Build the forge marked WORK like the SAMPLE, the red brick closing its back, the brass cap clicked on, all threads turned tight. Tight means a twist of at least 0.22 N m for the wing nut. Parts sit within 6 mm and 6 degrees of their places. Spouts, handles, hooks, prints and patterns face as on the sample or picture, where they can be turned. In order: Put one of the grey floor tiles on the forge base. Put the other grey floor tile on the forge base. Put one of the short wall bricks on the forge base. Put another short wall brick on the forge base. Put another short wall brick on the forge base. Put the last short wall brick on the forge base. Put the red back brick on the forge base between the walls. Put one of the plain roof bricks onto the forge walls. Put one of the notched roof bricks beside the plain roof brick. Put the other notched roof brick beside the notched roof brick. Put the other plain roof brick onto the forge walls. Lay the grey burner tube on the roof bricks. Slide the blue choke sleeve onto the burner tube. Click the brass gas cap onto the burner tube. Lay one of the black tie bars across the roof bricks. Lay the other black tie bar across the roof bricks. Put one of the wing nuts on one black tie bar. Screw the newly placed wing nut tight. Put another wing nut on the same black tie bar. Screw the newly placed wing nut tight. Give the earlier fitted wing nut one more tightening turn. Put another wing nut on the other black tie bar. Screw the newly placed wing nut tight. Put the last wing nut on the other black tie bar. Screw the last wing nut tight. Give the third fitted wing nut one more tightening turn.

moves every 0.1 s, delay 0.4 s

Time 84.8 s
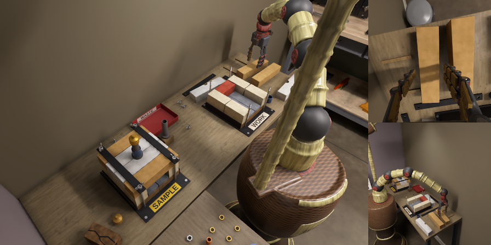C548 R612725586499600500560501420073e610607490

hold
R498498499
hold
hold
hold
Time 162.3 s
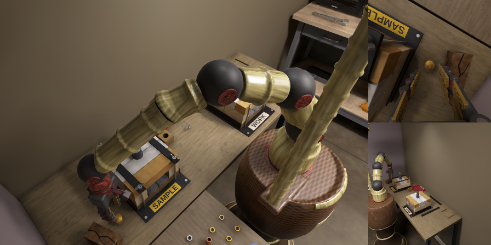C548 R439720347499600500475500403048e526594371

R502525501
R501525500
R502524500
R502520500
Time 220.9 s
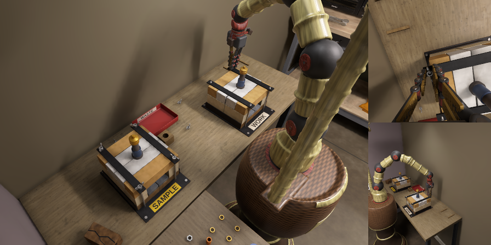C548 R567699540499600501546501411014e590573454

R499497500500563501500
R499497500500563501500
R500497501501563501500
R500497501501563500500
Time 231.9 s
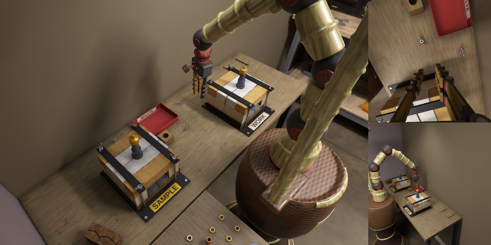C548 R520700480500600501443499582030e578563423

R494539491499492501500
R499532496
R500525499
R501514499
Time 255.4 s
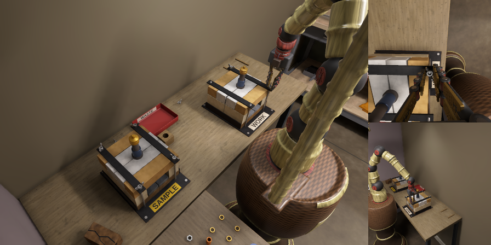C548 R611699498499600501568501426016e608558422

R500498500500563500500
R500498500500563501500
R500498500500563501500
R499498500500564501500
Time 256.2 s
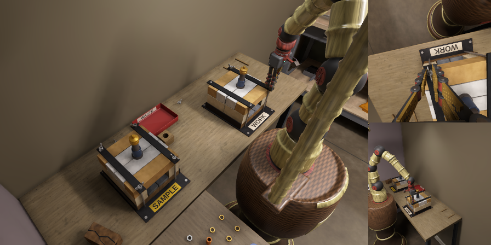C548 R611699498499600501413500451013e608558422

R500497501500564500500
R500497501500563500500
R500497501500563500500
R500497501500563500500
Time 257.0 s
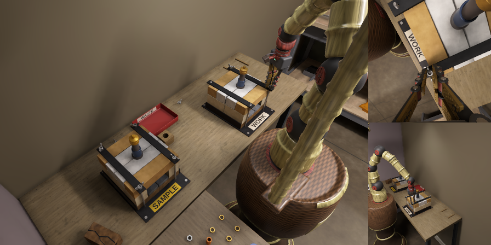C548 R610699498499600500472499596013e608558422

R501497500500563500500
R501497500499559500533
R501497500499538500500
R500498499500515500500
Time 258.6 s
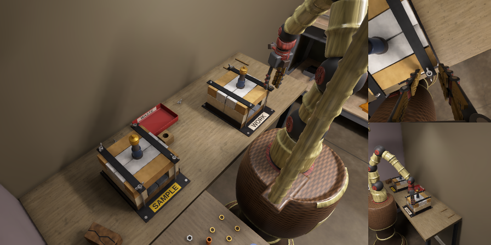C548 R611699498499600501588500548046e608558422

R500498498501437500500
R500499498500437499500
R500498498501438499500
R500498499501438500500
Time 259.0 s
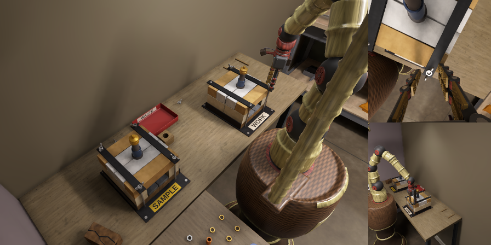C548 R611699499499600501517499599046e608558422

R501498499501437500500
R501499499500437500500
R500499498501437500500
R500499499501437500500
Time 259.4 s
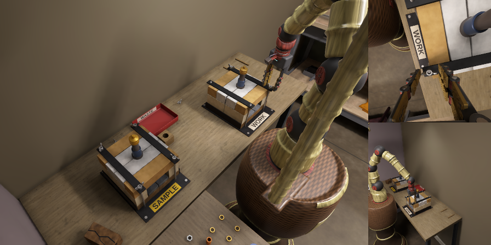C548 R610699498499600501434499575046e608558422

R500498498501437499500
R500498499501438499500
R499498498501438500500
R500499499501437500500
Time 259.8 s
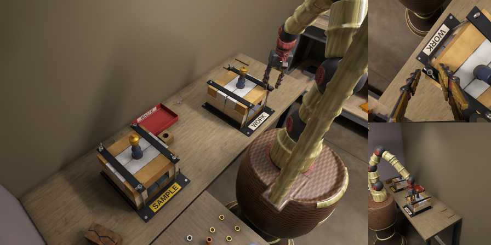C548 R611699499499600501400499494046e608558422

R500499499501437500500
R500498499501437500500
R500498498501437500500
R500498498501437499500
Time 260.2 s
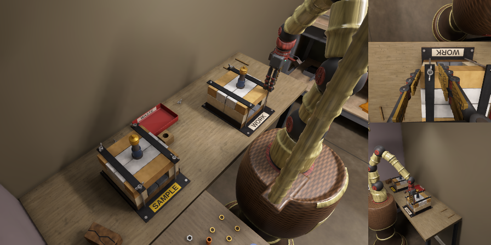C548 R611699499499600501442500419046e608558422

R500499498501437499476
R500499499501438500500
R500499499500442500472
R500498499500462500500
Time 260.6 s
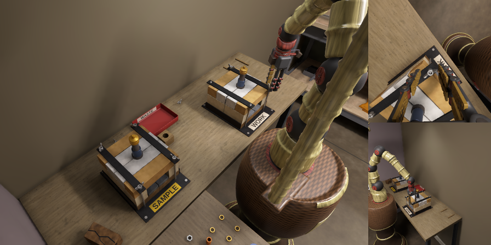C548 R611699499499600501528501404046e608558422

hold
R500498499501498500500
hold
hold
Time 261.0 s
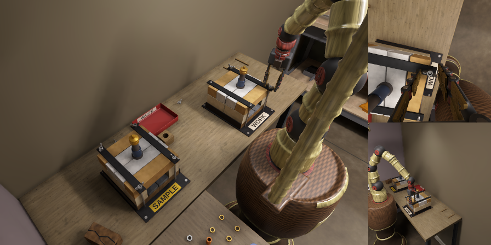C548 R611699499499600501592501460040e608558422

hold
hold
hold
R500498499500525501481
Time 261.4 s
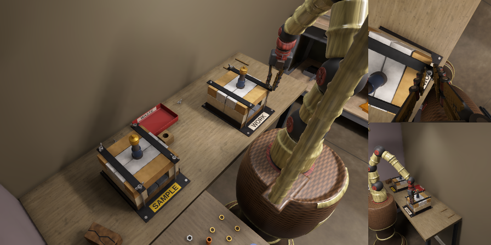C548 R611699498499600501596501473018e608558422

R500498498500550501500
R500498498499562500500
R499498499499563500500
R499498499499563500500
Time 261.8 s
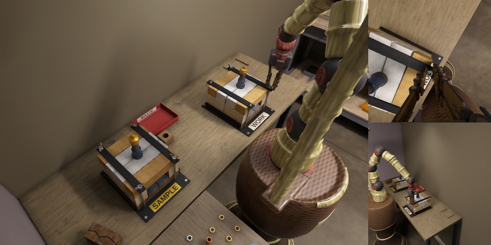C548 R611699499499600501596501473018e608558422

R500498499500563500500
R500498499500563500500
R500498500499563500500
R499498500499563501500
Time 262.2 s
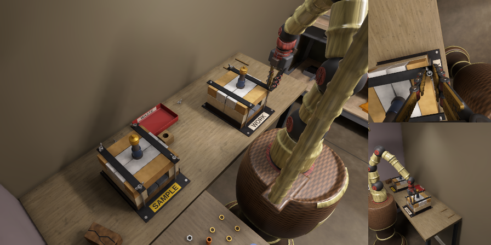C548 R611699498499600501549501413015e608558422

R499498500500563501500
R499498500500563500500
R499498500500563500500
R500498500500563500500
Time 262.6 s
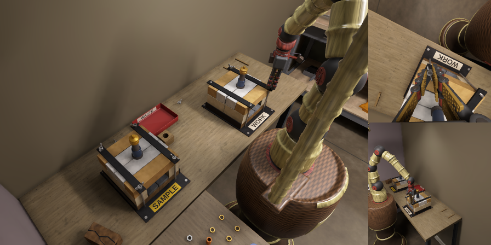C548 R611699498499600501462501407013e608558422

R500498500500563501500
R500497501500563501500
R500497501500563500500
R500497501500563500500
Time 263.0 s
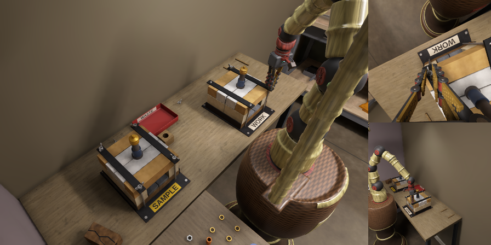C548 R611699498500600501404500472013e608558422

R500497501500563500500
R500497501500563500500
R500497501500563500500
R501497501500563500500
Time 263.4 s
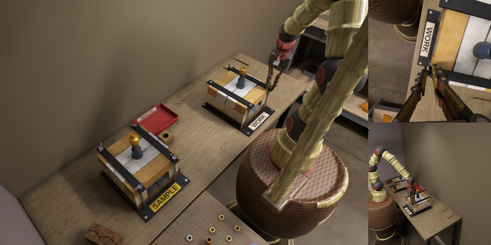C548 R611699498499600500418499558013e608558422

R501497501500563500500
R501497500500563500500
R501497500500563500528
R501497500500563500500
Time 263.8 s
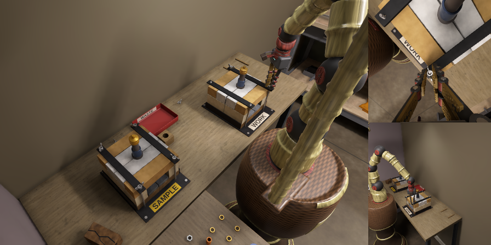C548 R610699498499600500495499600013e608558422

R501497500499559500533
R501497500499538500500
R501497500500515500500
hold
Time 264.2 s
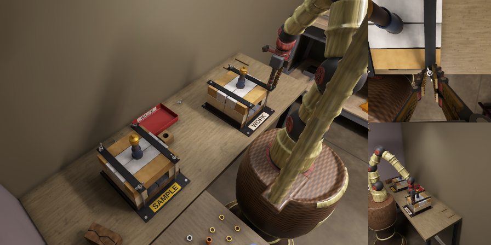C548 R610699498499600501575500566013e608558422

hold
hold
hold
hold
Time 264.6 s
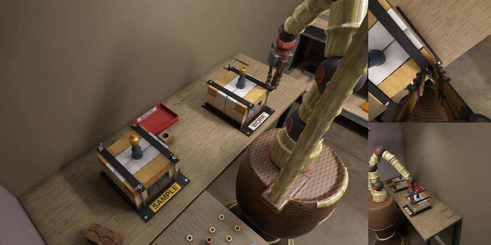C548 R611699499499600501599501516023e608558422

hold
hold
hold
hold
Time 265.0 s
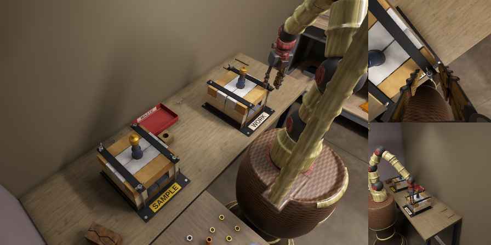C548 R611699499499600501599501516046e608558422

R500498498
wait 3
R500498498500475500500
R500498498501450500500
R500499499501438500500
R500499498501438500500
R500498499501438500500
R500498499501438500500
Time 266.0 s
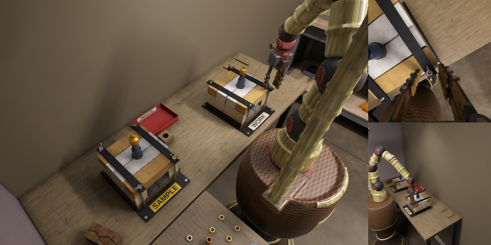C548 R611699498499600501592501538046e608558422

R500498499501437500500
R500499498501437500500
R500499498501437500500
R500498498501438499500
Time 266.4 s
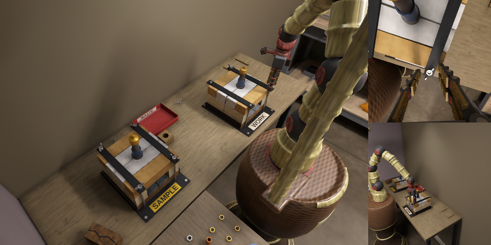C548 R611699498499600501529499596046e608558422

R500498499501438499500
R500498499500437500476
R500499499500437500500
R500499499501441500472
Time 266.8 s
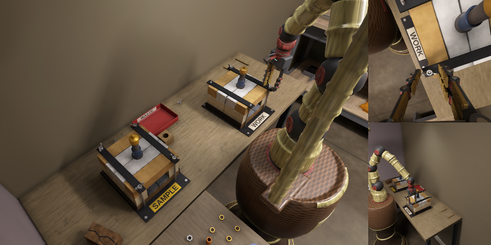C548 R611699498499600501443498582046e608558422

R500499498501462500500
hold
hold
hold
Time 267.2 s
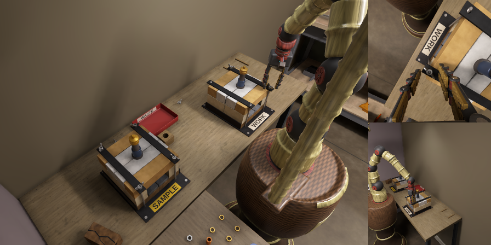C548 R610699498499600501400499507046e608558422

hold
hold
hold
hold
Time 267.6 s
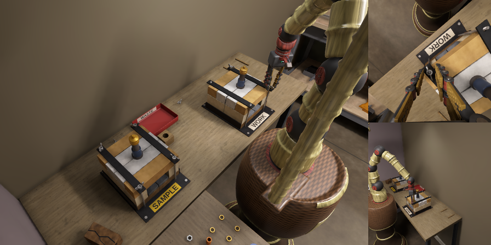C548 R611699498499600501401499484025e608558422

hold
R500498499500512500482
R500498499500525500500
R500498499500531500500
R501498498500531500500
R501498498500531500500
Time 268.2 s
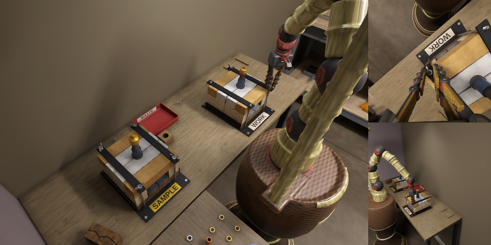C548 R610699498499600501401499486018e608558422

R500498499500531500500
R499498499500531500500
R499498499500531501500
R499498499500531501500
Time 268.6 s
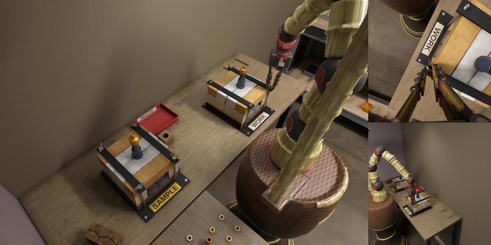C548 R611699498499600501404499529014e608558422

R499498499500531500500
R499498499500532500500
R499498499500532501500
R500498499500531501500
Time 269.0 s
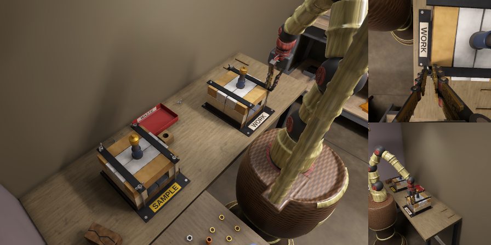C548 R611699498499600501426499567013e608558422

R500498500500531501500
R500498500500532500500
R499498500500532500500
R499498500500531500500
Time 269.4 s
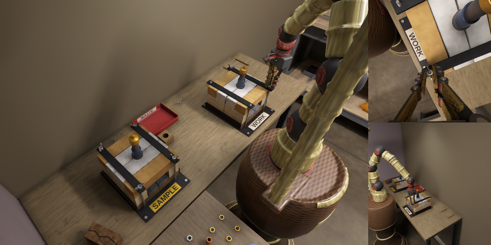C548 R611699498499600501463499593013e608558422

R500498500500531500500
R500498500500531500500
R500498500500532500500
R500498500500532500500
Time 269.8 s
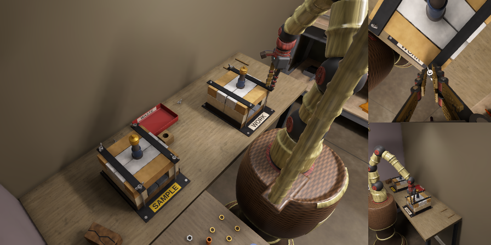C548 R611699498499600501507499600013e608558422

R500498500500532500500
R500498500500531500500
R500498500500532500500
R500498500500532500500
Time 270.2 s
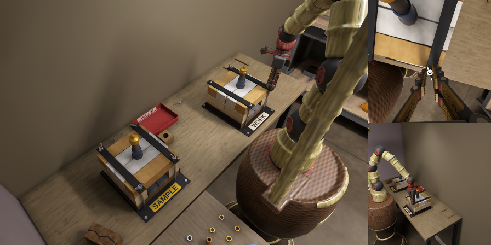C548 R611699498499600501549500587013e608558422

R500498500500532500500
R500498500500532500500
R500498500500530500500
R500498500500520500500
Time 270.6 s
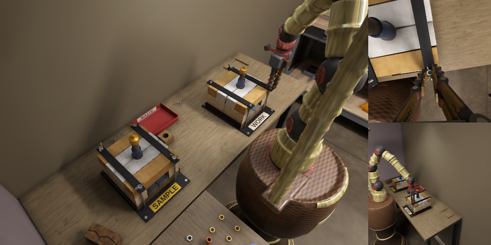C548 R611699498499600501582501557013e608558422

hold
hold
hold
R501498500500501500533
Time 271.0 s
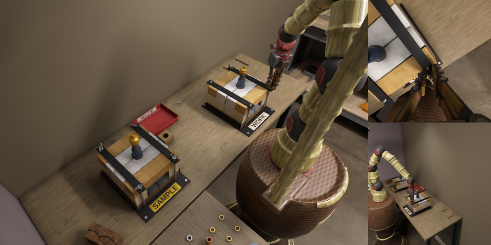C548 R610699498499600501598501519013e608558422

hold
hold
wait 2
R500498499
hold
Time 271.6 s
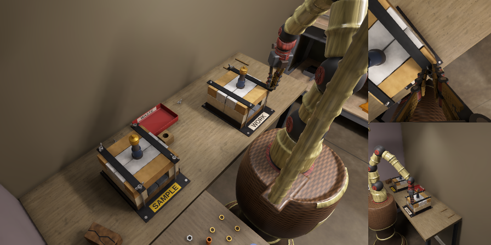C548 R610699498499600501599501515013e608558422

hold
hold
hold
R500499498500486500500
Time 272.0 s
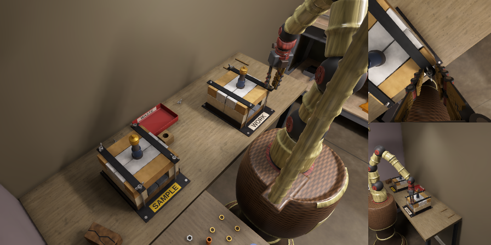C548 R611699499499600501599501515033e608558422

R500499498501462500500
R500498499501445500500
R500498499501438500500
R500498499501437500500
